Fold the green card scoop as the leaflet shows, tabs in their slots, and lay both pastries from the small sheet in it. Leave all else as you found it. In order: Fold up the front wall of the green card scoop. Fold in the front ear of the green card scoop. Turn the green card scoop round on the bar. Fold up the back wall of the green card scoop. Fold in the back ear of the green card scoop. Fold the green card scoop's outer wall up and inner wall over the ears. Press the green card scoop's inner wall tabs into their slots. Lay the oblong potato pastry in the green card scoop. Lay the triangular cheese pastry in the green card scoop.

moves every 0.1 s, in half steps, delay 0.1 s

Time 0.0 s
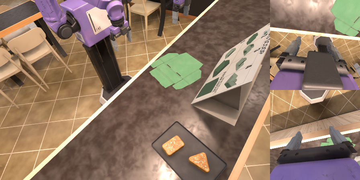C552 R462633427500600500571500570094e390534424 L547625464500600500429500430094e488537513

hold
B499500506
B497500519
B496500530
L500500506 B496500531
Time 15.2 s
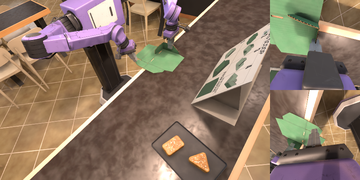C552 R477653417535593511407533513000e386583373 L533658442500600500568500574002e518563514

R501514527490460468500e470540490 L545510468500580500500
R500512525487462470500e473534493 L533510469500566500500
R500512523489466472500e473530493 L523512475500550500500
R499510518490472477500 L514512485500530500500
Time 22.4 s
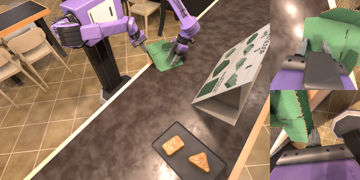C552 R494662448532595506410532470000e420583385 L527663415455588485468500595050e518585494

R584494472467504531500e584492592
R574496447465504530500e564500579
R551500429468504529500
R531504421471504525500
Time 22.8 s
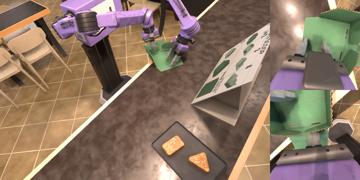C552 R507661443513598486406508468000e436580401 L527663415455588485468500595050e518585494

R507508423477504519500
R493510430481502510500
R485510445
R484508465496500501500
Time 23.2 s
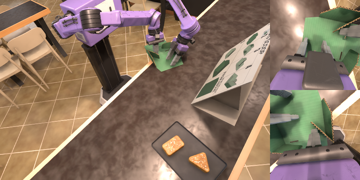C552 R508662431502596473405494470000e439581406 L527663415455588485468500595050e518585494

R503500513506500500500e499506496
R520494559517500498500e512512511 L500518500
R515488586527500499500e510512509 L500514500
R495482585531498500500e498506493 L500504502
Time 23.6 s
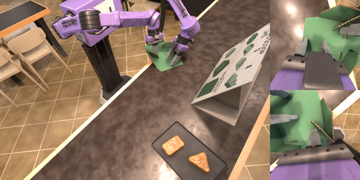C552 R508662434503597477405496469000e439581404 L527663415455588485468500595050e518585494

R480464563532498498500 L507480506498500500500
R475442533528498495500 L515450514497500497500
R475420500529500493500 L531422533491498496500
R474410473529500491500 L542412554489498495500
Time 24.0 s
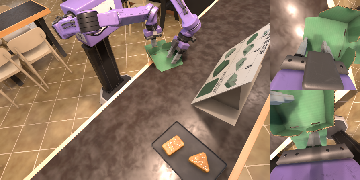C552 R506655444505600495405503468000e437580402 L529659416456588484468501595050e519583496

R485424438529500491500e425502421 L548422578488498497500
R500448411532500490500 L548436593490498498500
R523480394531498491500 L542454608490498499500
R542504393532498490500 L531470620490498498500
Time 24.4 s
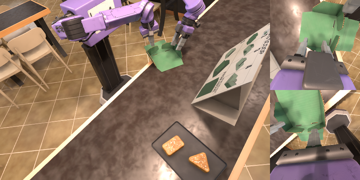C552 R504643434511599512406515470000e425579390 L537646429458588477466509594050e522572510

R562524404532498490500 L513484627488498497500
R572536420530500489500e515578489 L495494631488498497500
R578546438527500490500 L476506626488498497500
R578548454525500490500 L458516621490498499500
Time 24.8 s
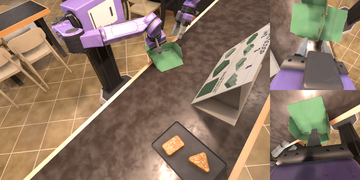C552 R514646418517594530407525472000e422590384 L539643450461587470465516592050e524566533

R570544470521500491500 L440524613490500498500e478514641
R556536481517500492500 L426530603490500498500e471524637
R535522492 L414538592490500498500e466530625
R517510498 L405544579490498499500
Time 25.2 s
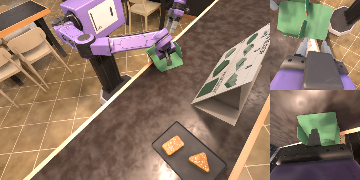C552 R525653412520589542409532475000e429600388 L530647469463585463464523590050e520567558

L400548561490498499500
L402548543490500499500e465496549
L414544528492500498500e468454502
L435538518494500499500e475440477
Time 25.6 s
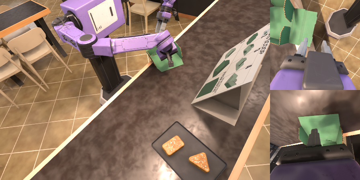C552 R526654412521588542409534476000e430602389 L514655479464583457463529588050e514571574

L460524510
hold
L495504503500500500500
hold
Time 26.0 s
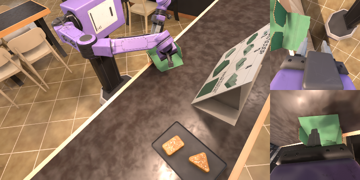C552 R526654412521588542409534476000e430602389 L507659481464582455463531587050e511564571

hold
R500500500502500500500 L498500500
hold
R500500500
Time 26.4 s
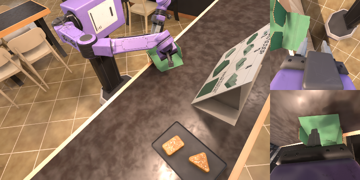C552 R526654412521588542409534476000e430602389 L507659481464582456463531587050e511563571

hold
R500512498 L495516497494496499500
R500536498500498500500 L484546492482492497500
R500556498 L475570485473496491500
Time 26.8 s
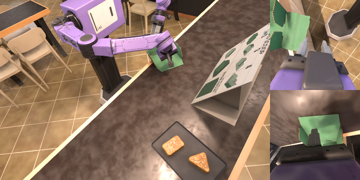C552 R526655412521588543409534476000e431602389 L507660481465582454462533586050e511564571

R502562499500496500500 L477582478469508484500
R502552499 L487564472474514481500
L498534468
R499518498 L505496472498504493500
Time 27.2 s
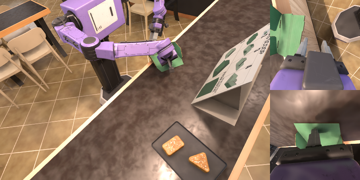C552 R527663412521588543409534475000e432606391 L503672477469576443468549581050e517574572

L508464477512500501500
L511444480524500504500
L513432474531500508500
L519432459533498507500
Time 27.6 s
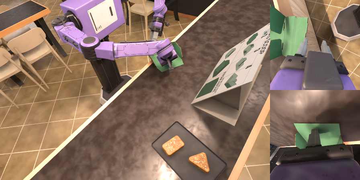C552 R527663412521588543410535474000e432606391 L504666475468580449469543585048e518570567

L524440446532496504500
L526452439527496501500
L527462437519496497500
L519474449511496497500
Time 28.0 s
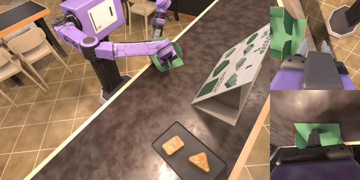C552 R527663412522588543410535475000e432606391 L507656467467587463468527591049e516559555

L513486466
L508494484502498499500
hold
L503500495
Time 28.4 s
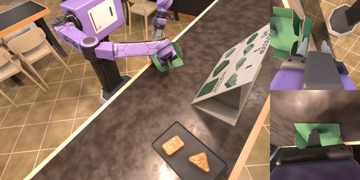C552 R527663412522588543410535475000e432606390 L509654462469589466467524592049e515556548

hold
L504500493498498500500
L509492482489492493500
L513484466479484484500
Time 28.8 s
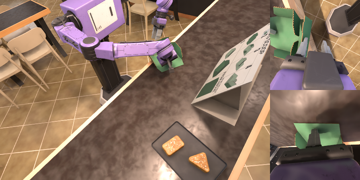C552 R527663412522588543410535475000e432606390 L509653462470589466467524591049e515555547

L521482452472482474500
L524484440469482469500
L528492433468486465500
L529498429470488463500
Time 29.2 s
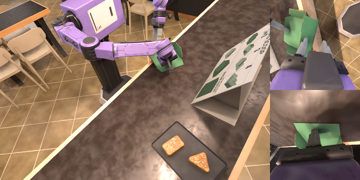C552 R527663412522588543410535474000e432606391 L512650454486585450463543583050e511551547

L529500429473488462500
L528502433481488462500
L521508450501490471500
L514514469523494481500
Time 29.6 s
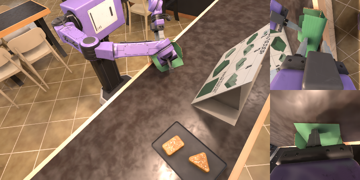C552 R527663412522588543410535474000e432606391 L516650443509578438469561573050e502543531

L506518485539496493500
L503522497546496499500
L501524502547498508500
L499526506548500514500
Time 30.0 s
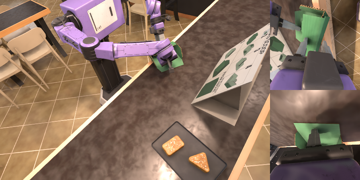C552 R527663412522588543410535474000e432606391 L517652440515588455470547583050e491540516

L499528506547500518500
L498530508547500518500e522532454
L498534508545500518500e520536447
L498536508543502517500
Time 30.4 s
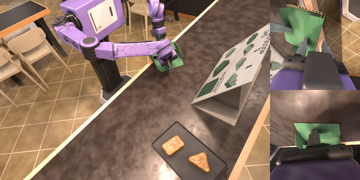C552 R527663412522588543410535475000e432606390 L517656441508598480467521592050e493543509

L499536506539502516500
L499534504531500514500
L501526504522500510500
R500512502 L501514502511500505460
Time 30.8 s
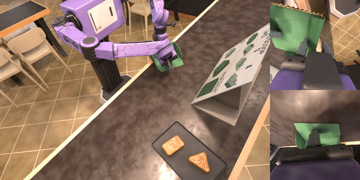C552 R527663412522588543410535475000e432606391 L516661442500600501466499594050e496550501

R500488502 L501506504506500501460
R500464502 L501502504502500500460
R500464498 L499504510501500502473
R502470500
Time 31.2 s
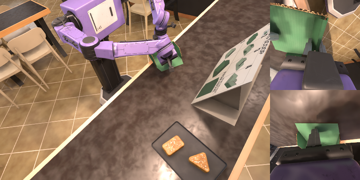C552 R526660412521588543409534474000e432605390 L516662441500600502467498594021e496551499

hold
R500498498
hold
hold
